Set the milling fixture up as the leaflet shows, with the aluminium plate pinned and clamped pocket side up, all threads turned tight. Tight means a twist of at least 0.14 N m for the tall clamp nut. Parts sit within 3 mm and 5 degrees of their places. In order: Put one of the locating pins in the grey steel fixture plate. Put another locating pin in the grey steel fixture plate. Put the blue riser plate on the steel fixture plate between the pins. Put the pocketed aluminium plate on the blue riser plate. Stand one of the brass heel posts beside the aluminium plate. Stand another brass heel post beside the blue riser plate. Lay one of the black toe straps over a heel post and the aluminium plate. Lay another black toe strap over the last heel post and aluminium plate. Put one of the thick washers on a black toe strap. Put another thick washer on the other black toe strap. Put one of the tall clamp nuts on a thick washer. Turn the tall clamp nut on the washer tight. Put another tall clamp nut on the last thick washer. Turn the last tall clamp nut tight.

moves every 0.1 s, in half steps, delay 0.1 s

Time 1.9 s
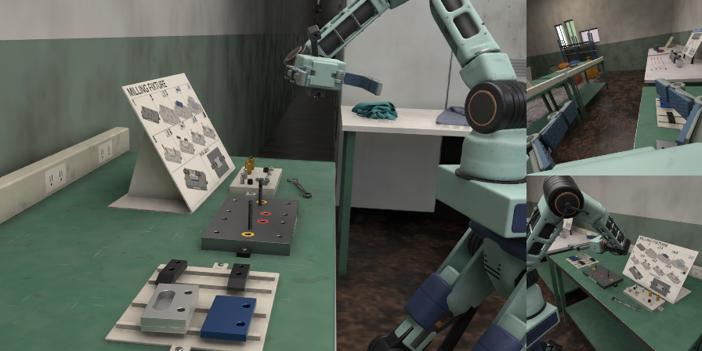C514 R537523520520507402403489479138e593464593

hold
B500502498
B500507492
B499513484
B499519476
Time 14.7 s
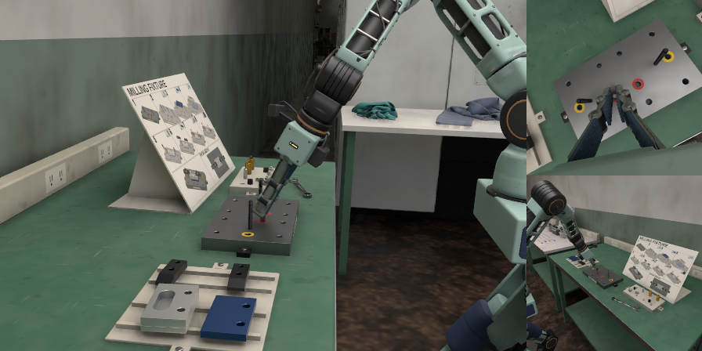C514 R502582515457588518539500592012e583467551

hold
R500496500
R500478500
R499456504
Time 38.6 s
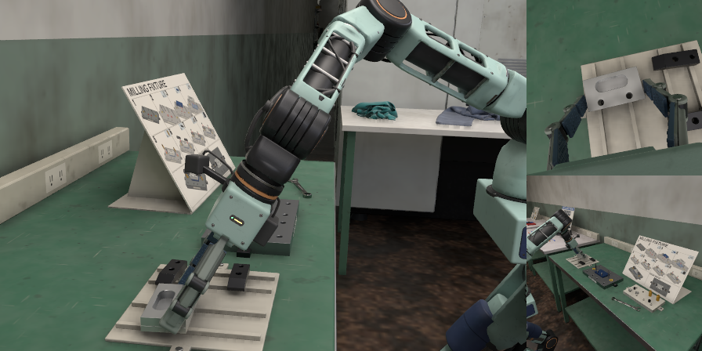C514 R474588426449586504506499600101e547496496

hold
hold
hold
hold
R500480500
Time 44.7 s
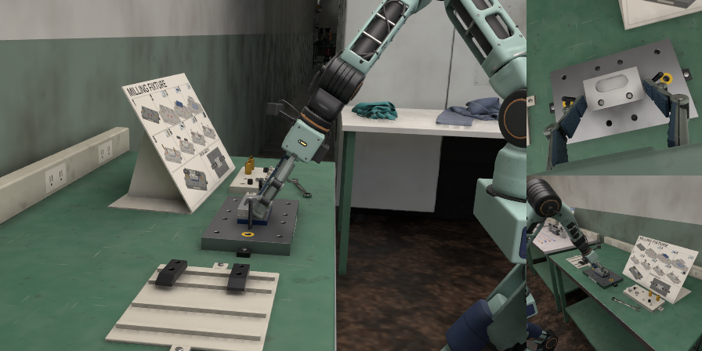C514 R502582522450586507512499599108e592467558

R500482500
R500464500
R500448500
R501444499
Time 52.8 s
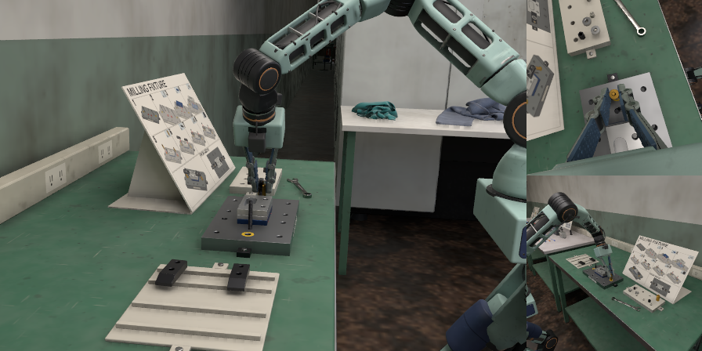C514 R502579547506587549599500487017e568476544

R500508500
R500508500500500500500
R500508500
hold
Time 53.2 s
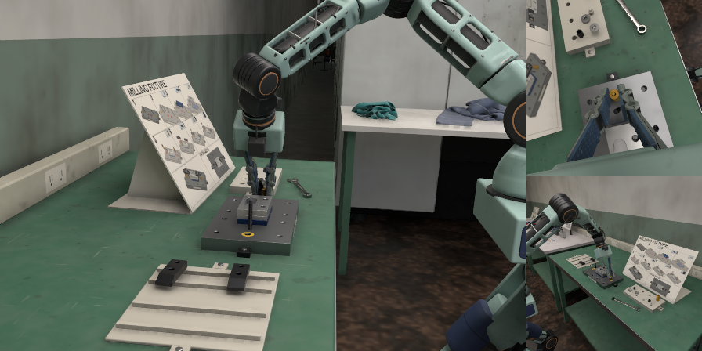C514 R502581547506587549599500487017e567477544

hold
R500502500500500500517
hold
R500502500
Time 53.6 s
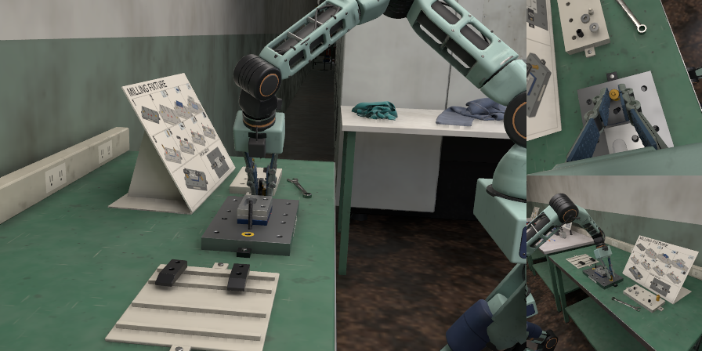C514 R502581547506587550599500487019e567477544

hold
R500496500
R500482500
R500462503
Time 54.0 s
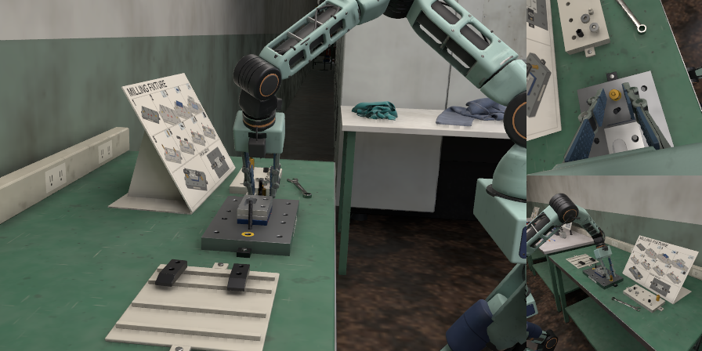C514 R502581547506587550599500487034e567477544

R499440521500494500500
R498432542500486500500e543470516
R495450575500472500500
R492478602501460499500
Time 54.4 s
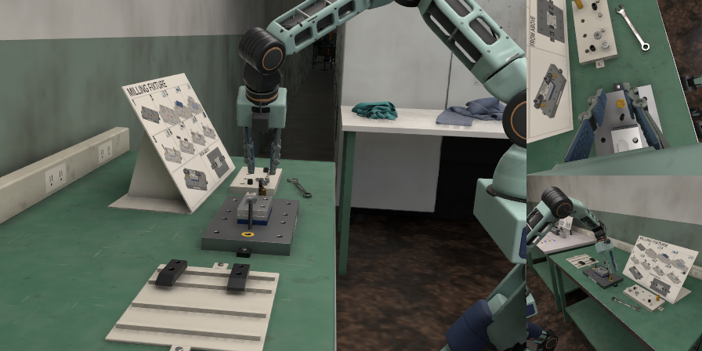C514 R501568553502587550600500496034e573471545

R489492613501456499500
R489496616500454500500e562494553
R492498616501452501500e562502556
R492500616501452501500e560508556
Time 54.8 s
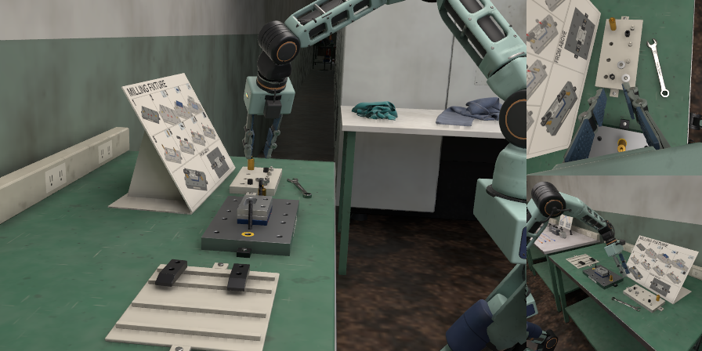C514 R499566579486587548596499529034e586468555

R489498613500454500500e554516556
R489498616501454501500e553526561
R489500616501454501500e551540565
R492502613501458501500e544552567
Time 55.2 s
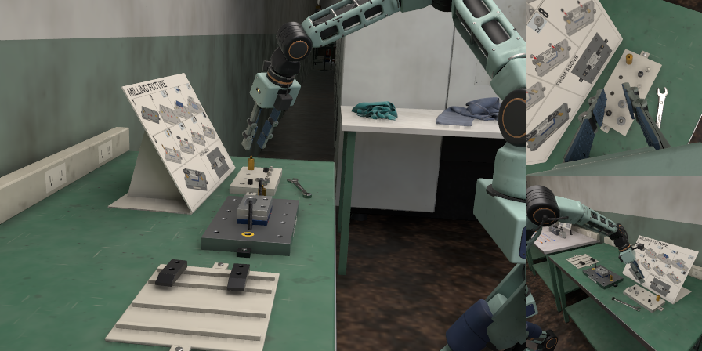C514 R498566604471587540580499561034e598472568

R492512602500472503500
R494524588501484501500
R494530553
R496530524501498501500
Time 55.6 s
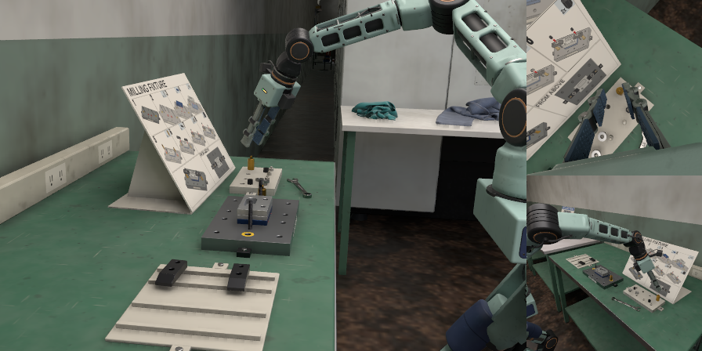C514 R497569623464587534567499574034e604483580

R499518507
hold
hold
hold
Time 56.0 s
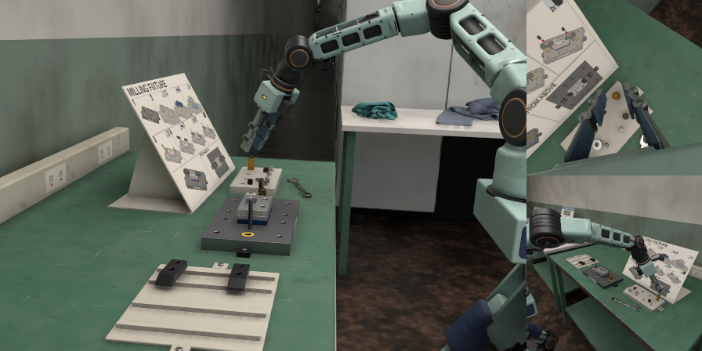C514 R496573627463587534567499575034e604486582

R499512499
R499526499
R499536499
R500536500
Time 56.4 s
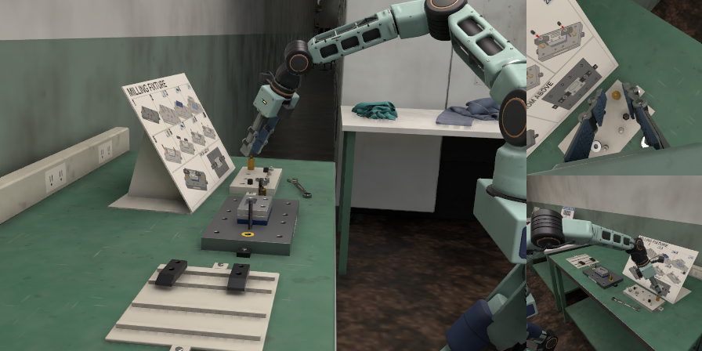C514 R496576626463587534567499575034e603487582

R500530500
R501522501
R500512500
hold
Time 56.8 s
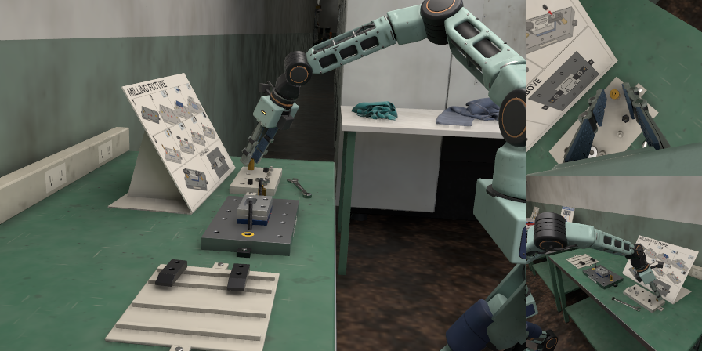C514 R496583626463587534567499575034e601489583

hold
hold
R500500500500500500475
hold
hold
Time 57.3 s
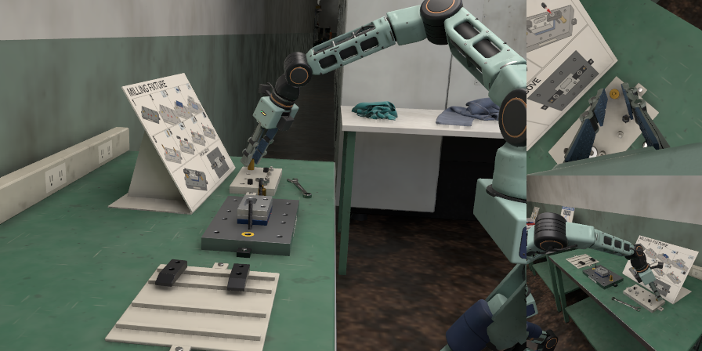C514 R496583626463586534567499575026e601489583

hold
hold
hold
R500488500e506500503
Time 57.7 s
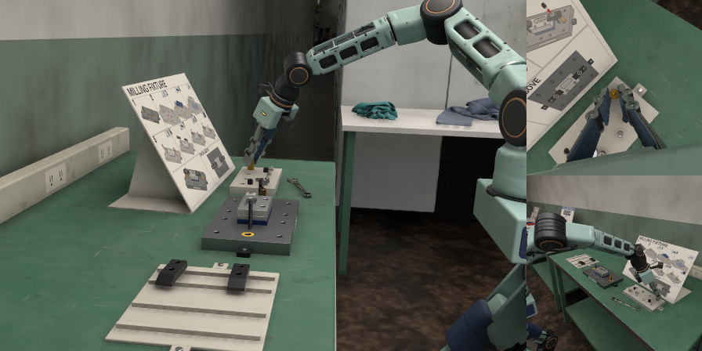C514 R496583626463586534567499575017e601489583

R500470500e508494500
R501442499e511480491
R501416496e515470484
R501406476e513460477
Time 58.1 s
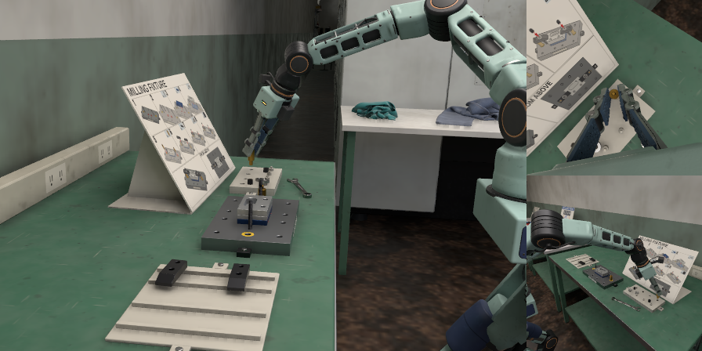C514 R496574626463586534567499575017e603487583

R500414445500502500500e510448466
R499436414500506500500e504440455
R501468391501510499500e493444449
R501494383499512499500
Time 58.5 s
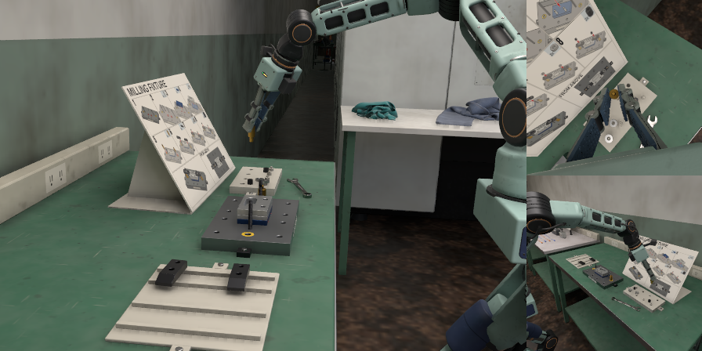C514 R496557612464586535569499572017e606476575

R499502378499514499500
R501502377499516499500
R501502377499516499500e469470446
R501502380499516499500e467478450
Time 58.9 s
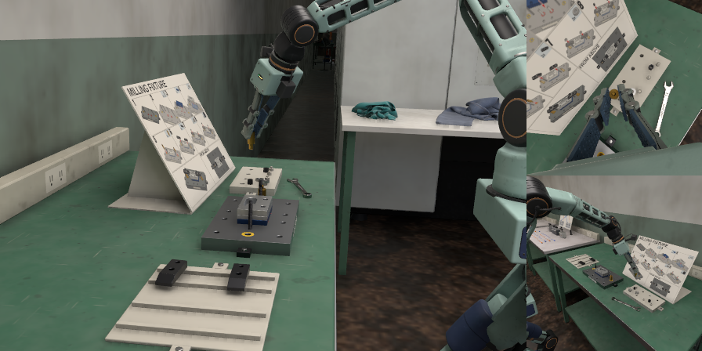C514 R496557586468586539577499564017e601466562

R502502378499516499500e463482452
R501502380500516500500e462488453
R499502381500516500500e458494455
R501500383499516499500e455498455
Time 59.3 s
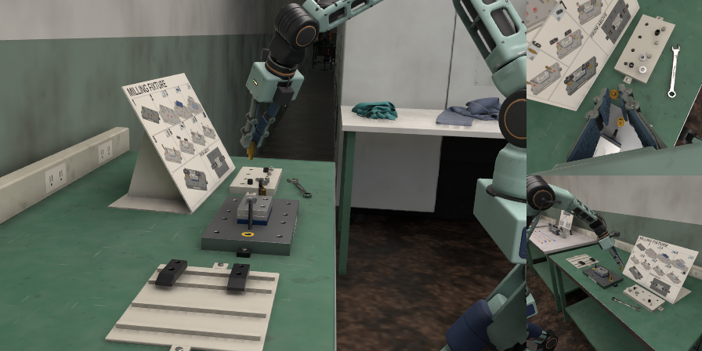C514 R496557562472586543583499556017e594462551

R501500380499516499500e452502455
R502502381500516500500e449508455
R501502383500516500500e446514452
R499500381497516500500e445518448
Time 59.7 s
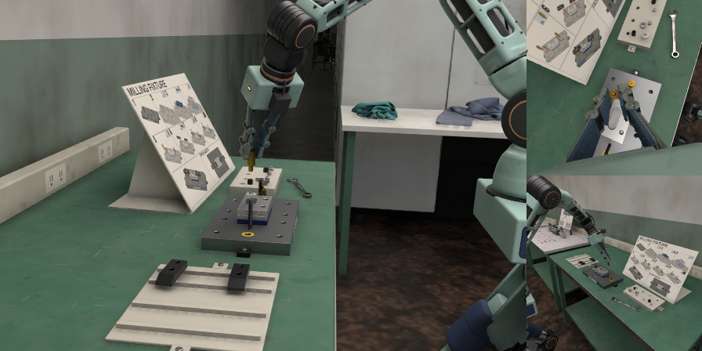C514 R496558533478586547590499543017e583462541

R501500377497516500500e442522445
R500510384500512500500e443526444
R500524384500508500500e440532441
R500546407500506500500e446538452
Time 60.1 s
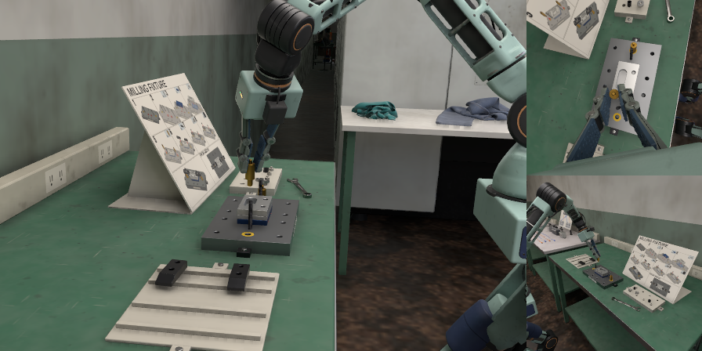C514 R496558509483586548594500534017e570467529

R500572445
R501576479
R500556494
R500530500
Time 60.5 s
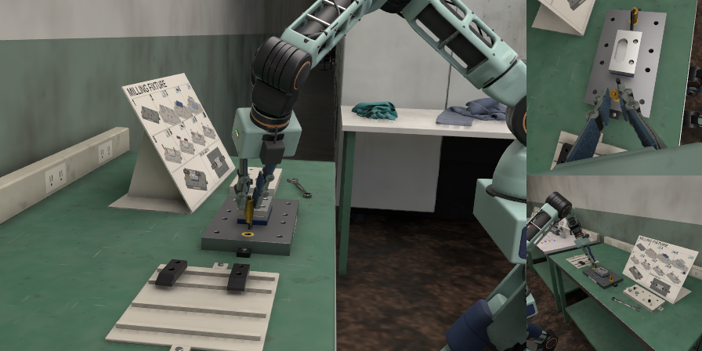C514 R496573495484586549595499532017e560475521

R500512500
hold
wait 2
R500500503
R500502503
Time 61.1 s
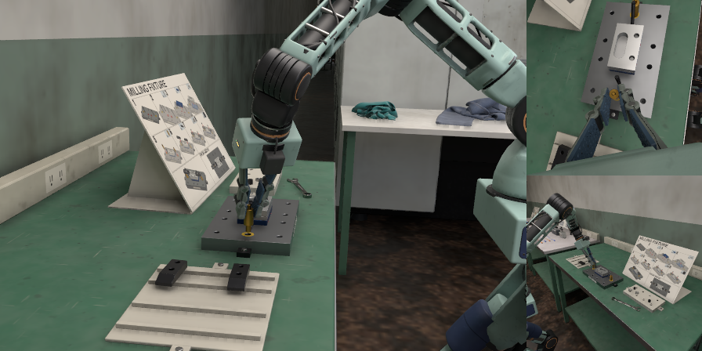C514 R496576495484586548595500532017e559476521

R499504501
R499506501
R500506500
R500508500
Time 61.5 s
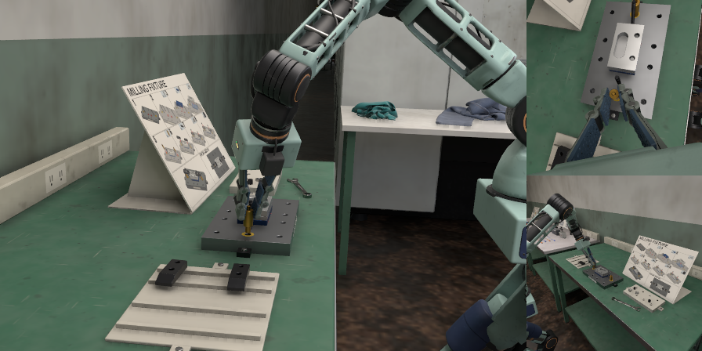C514 R495577496484586549595500532017e558477521

R500508500
R500510500
R500510500
R500510500
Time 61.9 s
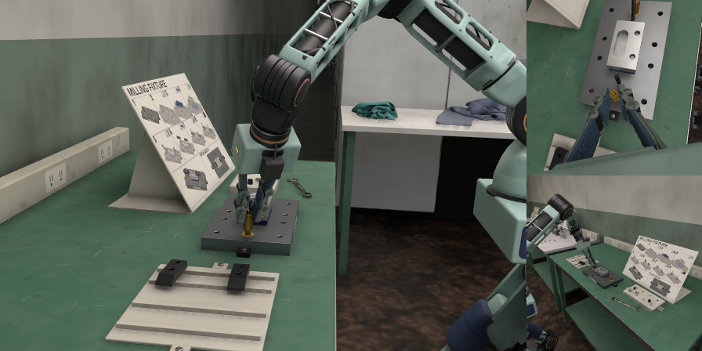C514 R495579496484586548595500532017e558478520

R500508500
R500508500
R500506500
hold
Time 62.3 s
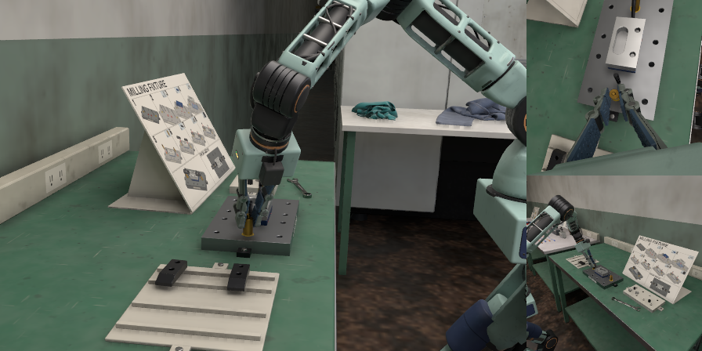C514 R495581496484586549595500532017e557478520

hold
R500504500500500500519
hold
hold
hold
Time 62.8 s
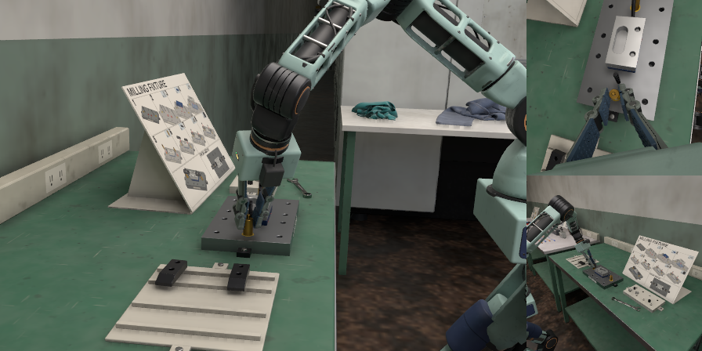C514 R495581496484586549595500532024e557479520

hold
hold
R500488500
R500468500e509490508
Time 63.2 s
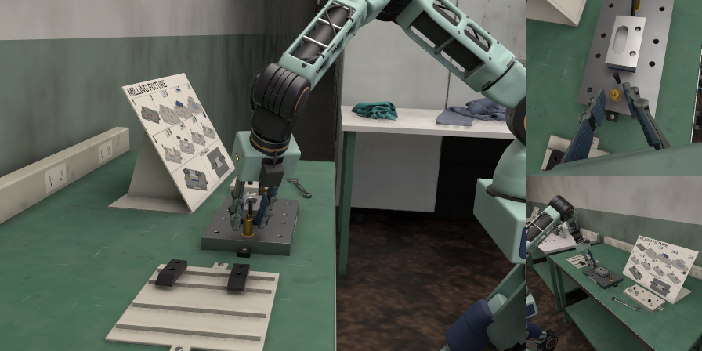C514 R496581496484586549595500532036e557479520

R500454500497516503500
R500448500495544509500
R501454493492560512500
R500464489491566516500
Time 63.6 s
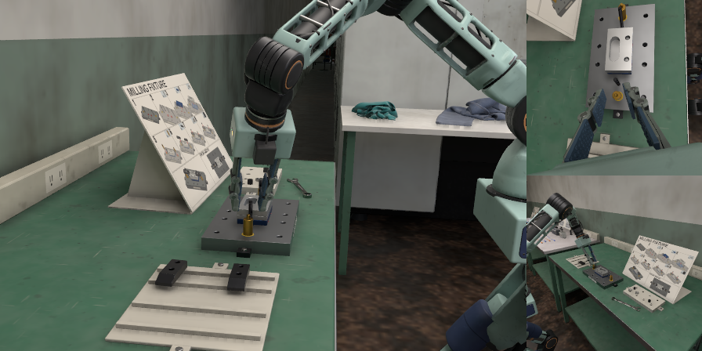C514 R496571495491587549599505510036e559476520

R500474486488566516500
R500478483485566516500e499504499
R499480477483566515500e497506503
R499486475481564512500
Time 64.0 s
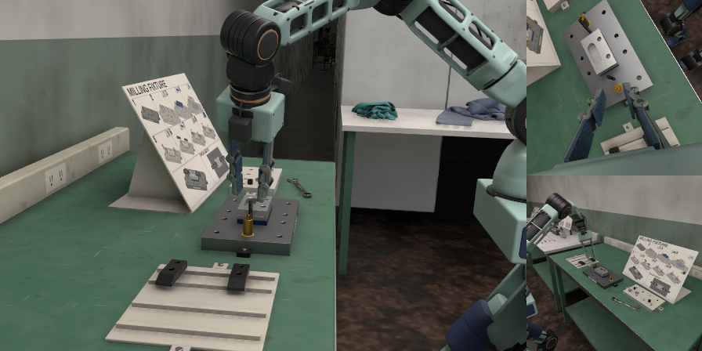C514 R496565492503591541590515460036e558476517

R499490469479564510500
R499494469479564508500
R498496468477564503500
R498500468477562501500
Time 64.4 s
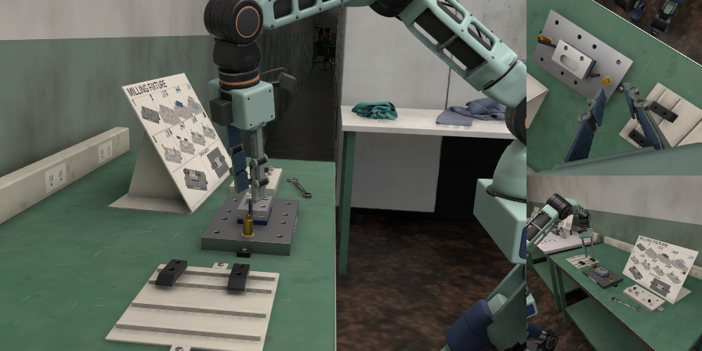C514 R495563485512597523559512420036e558477518

R498500468479564499500e494512521
R499500469479564496500
R496500469479562494500
R498500468480562492500
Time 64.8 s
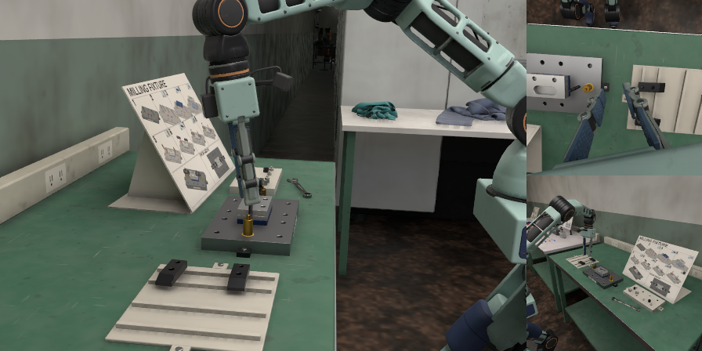C514 R495563478519598500515497401036e557479522

R498500468483564489500
R498500468485564486500
R496502469487564485500
R498504470488564483500
